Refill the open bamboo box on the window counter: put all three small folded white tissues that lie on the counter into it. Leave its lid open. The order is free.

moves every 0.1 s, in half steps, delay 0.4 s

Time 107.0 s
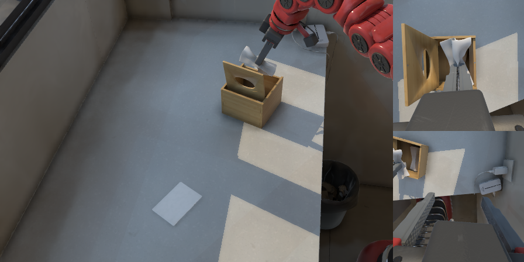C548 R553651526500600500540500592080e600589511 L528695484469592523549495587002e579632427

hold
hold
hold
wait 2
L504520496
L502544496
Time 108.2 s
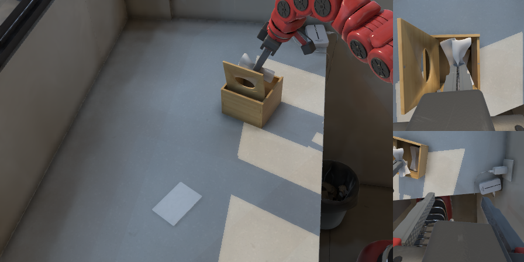C548 R553651526500600500540500592080e600589511 L527700483469592522549495587002e578636427

L502556496500500502528
L502534496
L502516496
hold
hold
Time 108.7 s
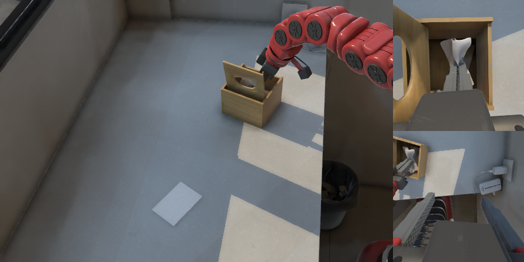C548 R553651526500600500540500592080e600589511 L527719483469592522549495587002e577643428

hold
hold
hold
L502468496
L502438496
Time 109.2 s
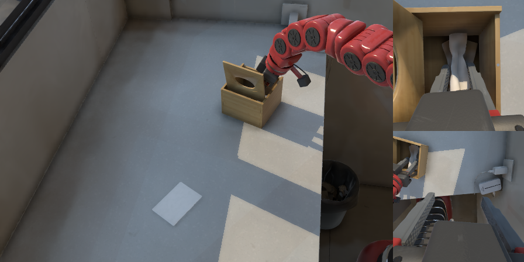C548 R553651526500600500540500592080e600589511 L527724483468592522549496587030e577645429

L504400500
L506382502
L512370510
L513364518500500502500
L511362516
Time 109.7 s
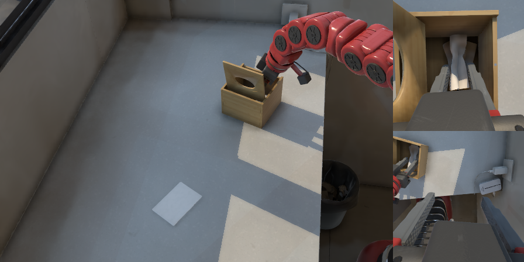C548 R553651526500600500540500592080e600589511 L527720483468592522549496587030e578644428

L504364502500500502500
L483378469500498502500
L460394441502496504500e477454465
L443430410502496506500e472482447
L429462392502494508515
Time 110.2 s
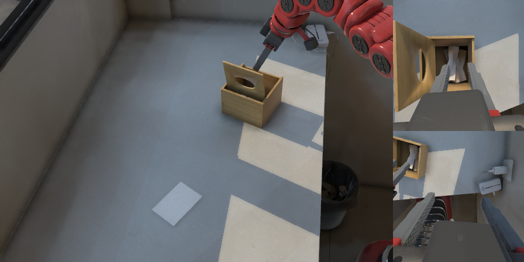C548 R553651526500600500540500592080e600589511 L529694486467592523549496587030e580632428

L426494384502494508500
L426514384502494508500e484546447
L426528386502494508500e487558456
L430538388500494508500
L428544388500494510500
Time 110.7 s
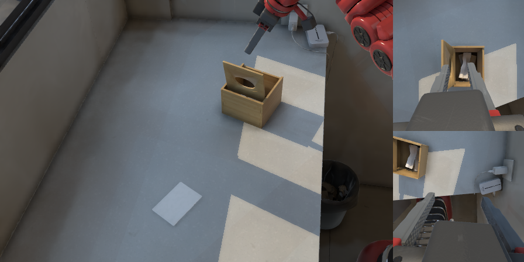C548 R553651526500600500540500592080e599589511 L521674473464590523547496588030e577625421

L429552390500494510500
L430554390502494510500
L435562392502494508500
L437566396502494508500
L437568400502494508500
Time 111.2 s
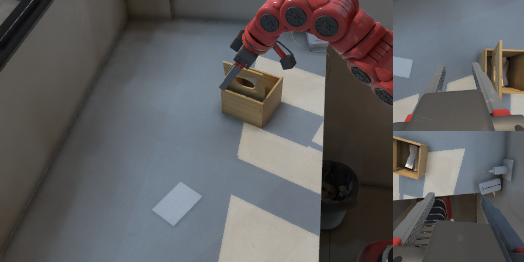C548 R553651526500600500540500592080e600589511 L505681449458588523543498590045e574636410

L439574402502496508500
L441578404504496508500
L443582406504496508500
L447588412504494506500
L452590422502496506500
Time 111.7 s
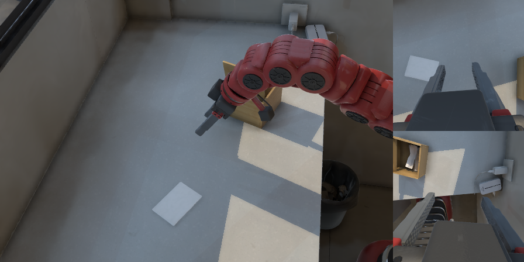C548 R553651526500600500540500592080e600589511 L489694426452585521539499592045e569648397

L462592435502496506500
L473580453
L485566470
L494540486
hold
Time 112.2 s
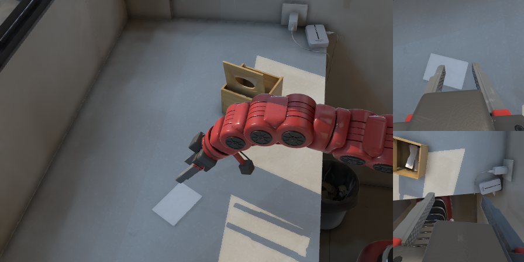C548 R553651526500600500540500592080e600589511 L477713407447582521537500593045e562656380

hold
hold
hold
hold
hold
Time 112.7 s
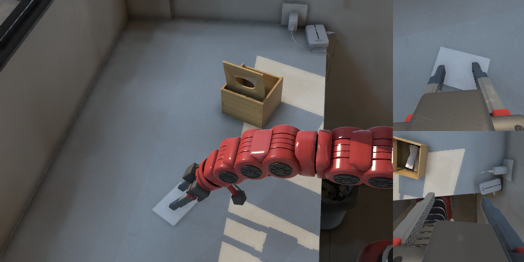C548 R553651526500600500540500592080e600589511 L472726401445581521536500593045e557657373

L504498502
hold
L504496502
L504496500
hold
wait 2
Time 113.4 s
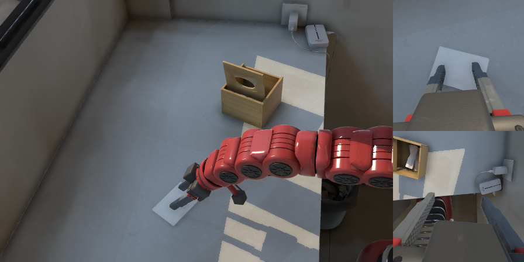C548 R553651526500600500540500592080e600589511 L472726401445581521536500593045e557657373

L502506498
L502516498e478484495
L502524498e476480495
L502522498e478480497
L504518496
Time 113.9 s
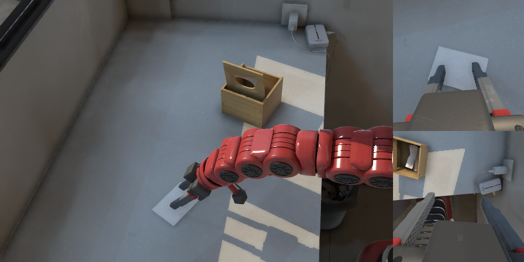C548 R553651526500600500540500592080e600589511 L473726401445581521536500593045e557658373

L500508496500498502460
L504506498500500500460
L506504500500500500490
L506504498500500498490
L506504498500500498490
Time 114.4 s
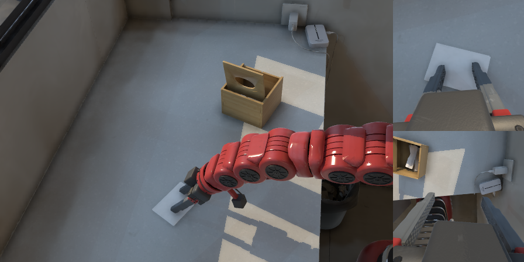C548 R553651526500600500540500592080e600589511 L472731401445581521536500593045e554655372

L506504498500500498490
L506504496500500500490
L506504496500500500490
L506504496500500500490
L506504498500500498490
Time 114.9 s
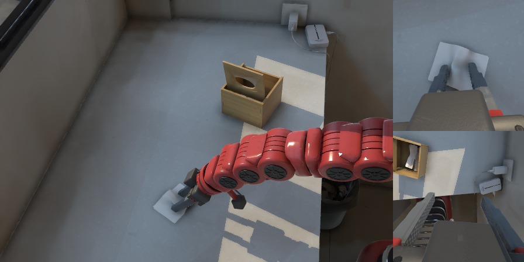C548 R553651526500600500540500592080e600589511 L472731401445581521535500594027e553654373

L506504498500500498492
L506504498500500498493
L506504496500500500495
hold
hold
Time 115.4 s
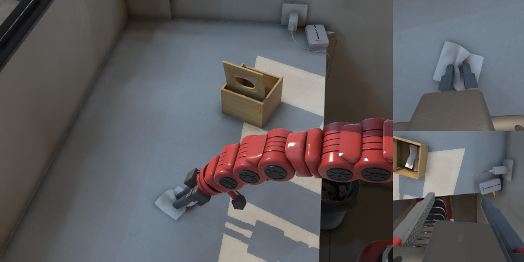C548 R553651526500600500540500592080e599589511 L472731401444580521535500594015e553654372

hold
hold
L508482500
L510456502e510488492
L510420512500500498500e522484501
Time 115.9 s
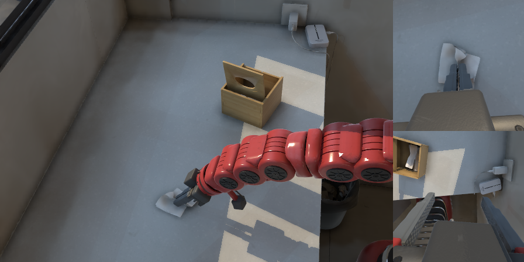C548 R553651526500600500540500592080e599589511 L472731401444580521535500594002e553654372

L515394523
L523380539502498498500
L528378553502498496500
L534384569502496494500
L540392579502496494500
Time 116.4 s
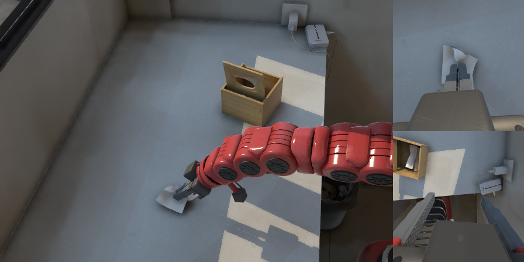C548 R553651526500600500540500592080e599589511 L473724403445581521535500594002e555653372

L545402587502496494500
L551408596504496494500
L555416600504496494500
L559422606504496494500e523462579
L565430608504494494500
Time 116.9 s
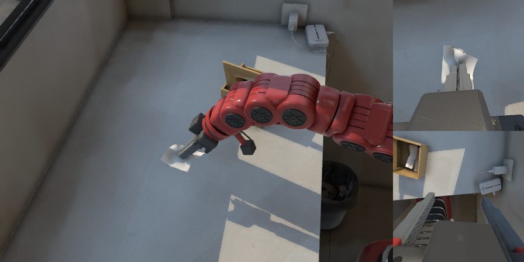C548 R553651526500600500540500592080e600589511 L479699416447582521533497594002e562647382

L567438608504494494500
L571442610504494494500
L571446608504494494500
L577456609504494494500
L581464609504496492500
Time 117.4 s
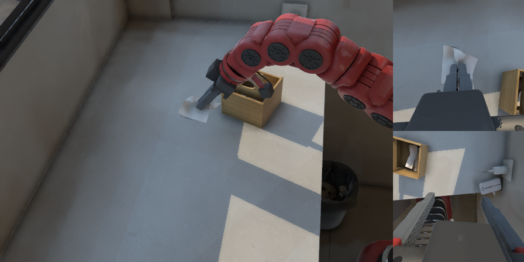C548 R553651526500600500540500592080e600589511 L491682438449583522529493595002e568639399

L582472611506496494500
L585480609506496492500
L589496607506494492500
L587508603506494494500
L579538595506494494500
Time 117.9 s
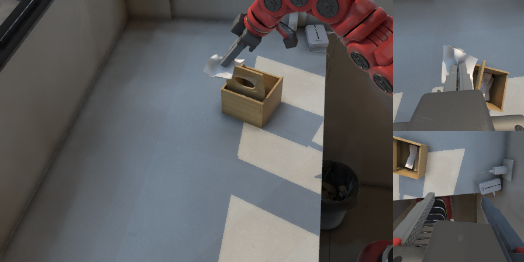C548 R553651526500600500540500592080e600589511 L507672462452585523525488596002e575630414

L567566580
L543594547504498496500
L516604515
L494598486502498498500
L489578476
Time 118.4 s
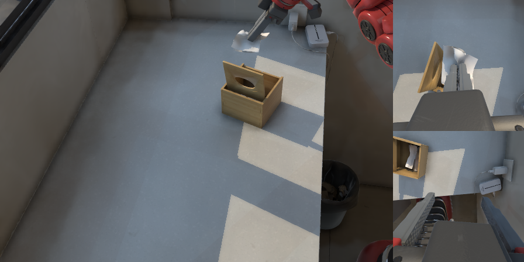C548 R553651526500600500540500592080e600589511 L524675485456586524520484597002e582626428

L489546478
L494520486502500500500
hold
hold
hold
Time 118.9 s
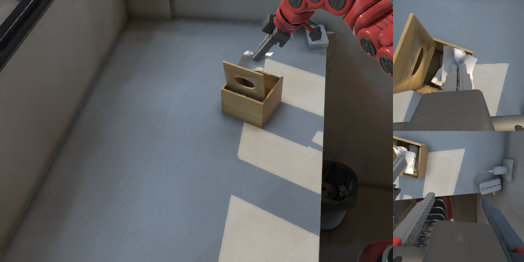C548 R553651526500600500540500592080e599589511 L526695488457587524518482597002e585637431

hold
hold
hold
L500498494
hold
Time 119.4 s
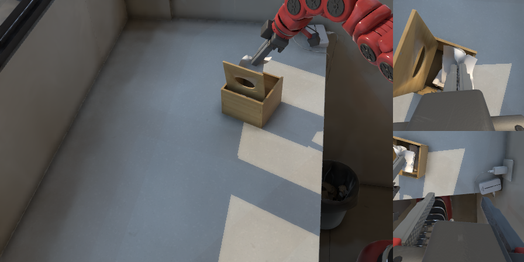C548 R553651526500600500540500592080e600589511 L526696487457587525518482597002e585639429

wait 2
L498516490e488504494
L495536484
L493564482
L494580486
L496584492
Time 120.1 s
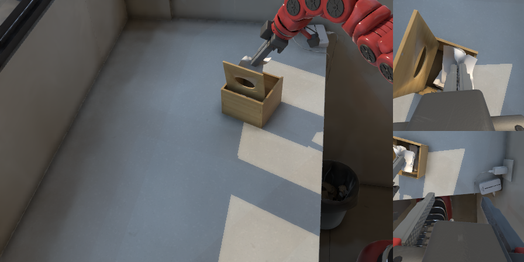C548 R553651526500600500540500592080e599589511 L526696487457587525518482597002e585640429

L500582494
L502566496
L504550498502500500528
L502528498
L504514498500500500500
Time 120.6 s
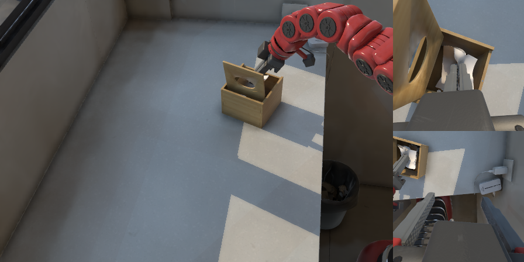C548 R553651526500600500540500592080e599589511 L524712484457587524518482597002e583646427

L502502498
hold
hold
hold
hold
